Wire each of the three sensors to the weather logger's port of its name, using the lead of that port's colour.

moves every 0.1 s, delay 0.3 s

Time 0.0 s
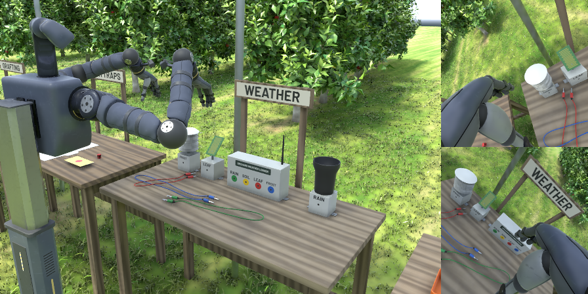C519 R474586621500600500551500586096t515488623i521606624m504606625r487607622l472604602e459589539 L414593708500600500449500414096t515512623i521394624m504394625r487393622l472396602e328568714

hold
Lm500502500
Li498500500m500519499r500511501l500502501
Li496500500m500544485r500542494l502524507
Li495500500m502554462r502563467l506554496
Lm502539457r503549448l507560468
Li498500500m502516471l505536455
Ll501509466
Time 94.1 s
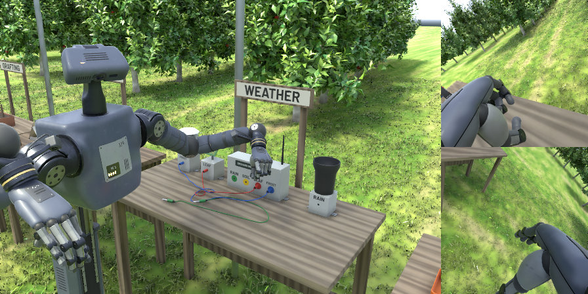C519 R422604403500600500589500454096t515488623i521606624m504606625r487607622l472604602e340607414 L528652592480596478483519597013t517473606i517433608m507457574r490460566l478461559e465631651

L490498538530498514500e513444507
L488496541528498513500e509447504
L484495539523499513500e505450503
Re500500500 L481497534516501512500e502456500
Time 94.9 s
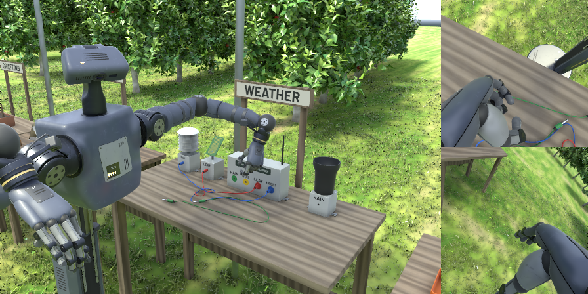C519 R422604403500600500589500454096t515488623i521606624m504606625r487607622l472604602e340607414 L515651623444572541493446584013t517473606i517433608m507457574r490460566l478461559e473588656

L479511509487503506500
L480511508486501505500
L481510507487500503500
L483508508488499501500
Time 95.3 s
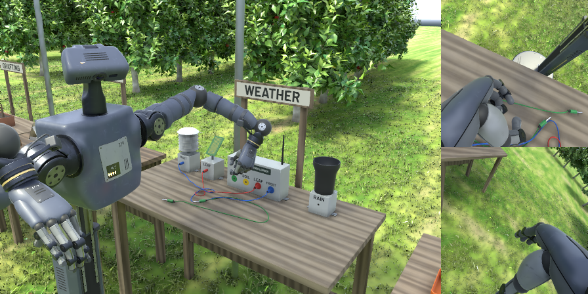C519 R422604403500600500589500454096t515488623i521606624m504606625r487607622l472604602e340607414 L505655628438570535505458591013t517473606i517433608m507457574r490460566l478461559e471581656

L484507509488498500500
L485507510489496499500
L486507511490495498500
L488506512492495497500
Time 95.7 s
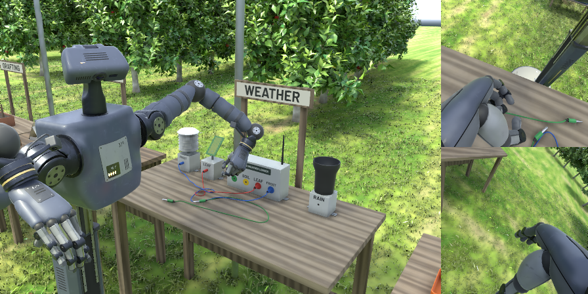C519 R422604403500600500589500454096t515488623i521606624m504606625r487607622l472604602e340607414 L497659631436574521505477597013t517473606i517433608m507457574r490460566l478461559e469576656

L489505512493494496500e495488499
L490505512494494495500e496488498
L491504513495494495500
L491504513496494495500
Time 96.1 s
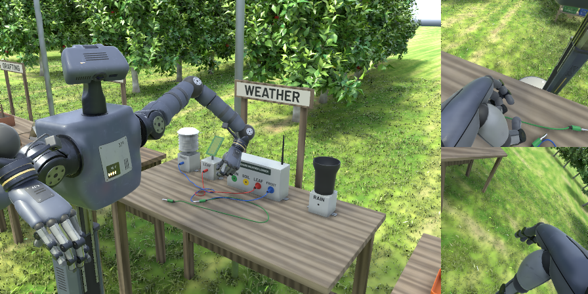C519 R422604403500600500589500454096t515488623i521606624m504606625r487607622l472604602e340607414 L492662635439579506496490599013t517473606i517433608m507457574r490460566l478461559e466571656

L492503514497494495500
L493503513498495494500
L493502513499495494500
L494502512499495495500e496493499
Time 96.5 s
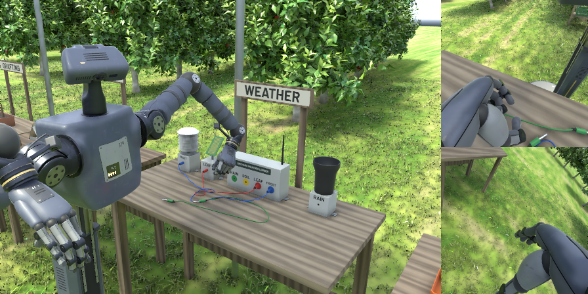C519 R422604403500600500589500454096t515488623i521606624m504606625r487607622l472604602e340607414 L488664641445583495486497599013t517473606i517433608m507457574r490460566l478461559e463568656

L494502512500495496500e498494498
L495502512501496496500e497494499
L495501510500496496500e496495500
L496501509500497496500
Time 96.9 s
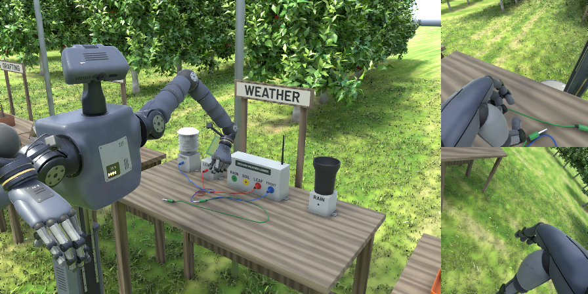C519 R422604403500600500589500454096t515488623i521606624m504606625r487607622l472604602e340607414 L486665646452587490479499598013t517473606i517433608m507457574r490460566l478461559e461565656

L496501509501497496500
L497501508501497497500
L497500506500498498500
L498500504500499499500
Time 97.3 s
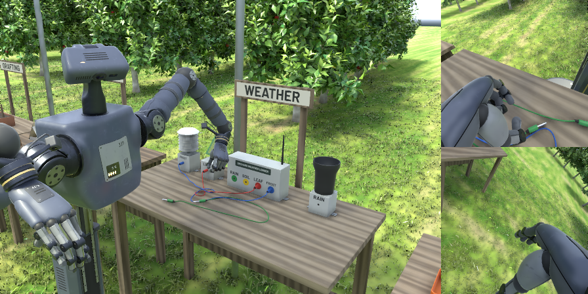C519 R422604403500600500589500454096t515488623i521606624m504606625r487607622l472604602e340607414 L484666650459590489473500596013t517473606i517433608m507457574r490460566l478461559e459563656

L499500503501499499500
hold
hold
L500510500
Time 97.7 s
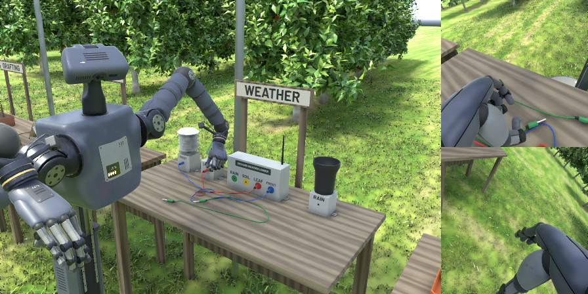C519 R422604403500600500589500454096t515488623i521606624m504606625r487607622l472604602e340607414 L483666652461591488471500596013t517473606i517433608m507457574r490460566l478461559e458563656

L500521500
L501532500
L501540501
L501543501
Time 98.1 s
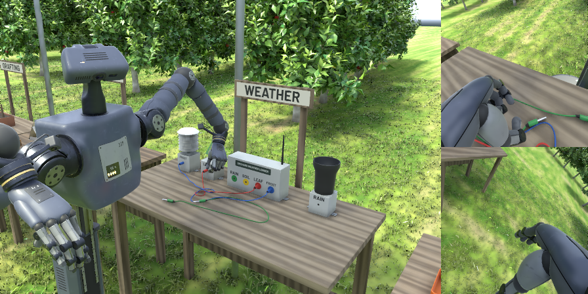C519 R422604403500600500589500454096t515488623i521606624m504606625r487607622l472604602e340607414 L483670652461591488471500596013t517473606i517433608m507457574r490460566l478461559e459566657

L501540500
L501532500500500500500
L500522500
L500510500
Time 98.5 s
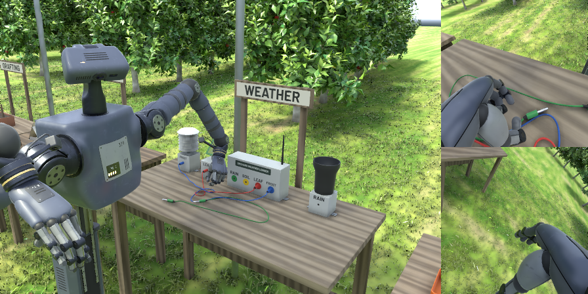C519 R422604403500600500589500454096t515488623i521606624m504606625r487607622l472604602e340607414 L484688652461591488471500596013t517473606i517433608m507457574r490460566l478461559e465580659

hold
L500500500
hold
L498501499
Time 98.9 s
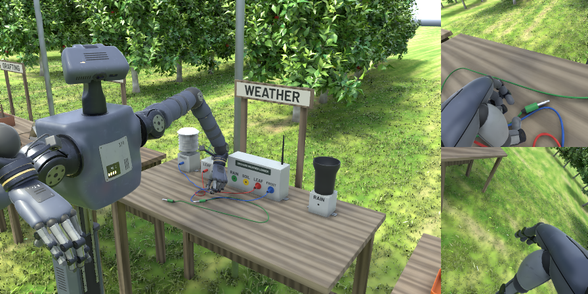C519 R422604403500600500589500454096t515488623i521606624m504606625r487607622l472604602e340607414 L484694652461591488471500596013t517473606i517433608m507457574r490460566l478461559e466585659

L491507494
L484514488
L484518488
L488517492
L494513494
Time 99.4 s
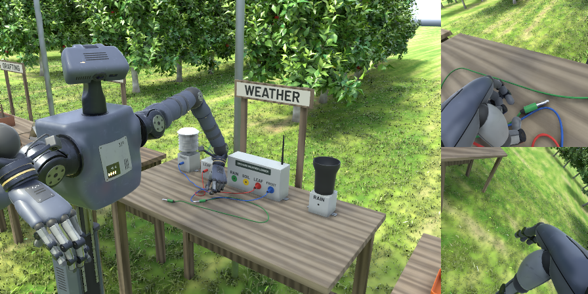C519 R422604403500600500589500454096t515488623i521606624m504606625r487607622l472604602e340607414 L482696651461591488471500596013t517473606i517433608m507457574r490460566l478461559e466586659

L499509494
L502505493
L502502490
L503500489
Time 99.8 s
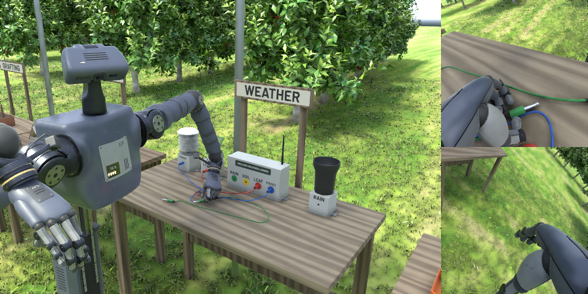C519 R422604403500600500589500454096t515488623i521606624m504606625r487607622l472604602e340607414 L477703647461591488471500596013t517473606i517433608m507457574r490460566l478461559e467589659

L503500491
L502503494
L501506498
hold
